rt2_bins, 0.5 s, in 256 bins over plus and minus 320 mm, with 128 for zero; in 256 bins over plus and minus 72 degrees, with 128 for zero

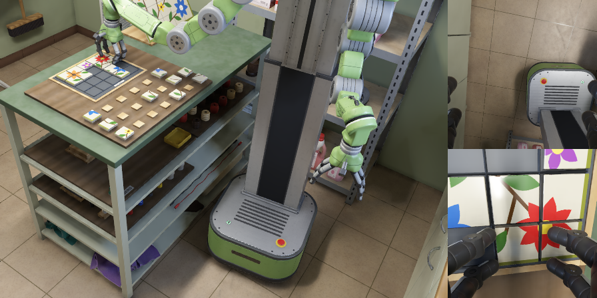R 70 -751 45, -3 -13 -99, -17 -98 14, 51, tips 18 -33 146, 18 33 146, -18 34 146, -18 -33 146. L 369 271 50, 0 0 -100, 0 -100 0, 126, tips 18 74 147, 18 -74 147, -18 -74 147, -18 74 147. Base. Camera 1449 265 1034, -71 -25 -66, -40 91 8

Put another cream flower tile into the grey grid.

0 129 133 134 138 127 128 153 128 128 128 128 128 128 128 128 128 128 128 128 128 128 128 128 128 128 0 128 128 128 128 128 128 128 128 128 128 128 128 128 128 128
